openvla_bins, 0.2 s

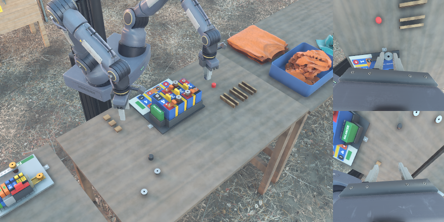R -177 4 1378, 1 69 72, -17 71 -68, 57. L 204 -180 1640, 0 69 72, 48 64 -61, 24. Base. Camera 1213, 0 -69 -72

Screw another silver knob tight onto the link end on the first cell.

128 128 128 128 128 128 132 111 134 102 128 90 89 3 128 128 128
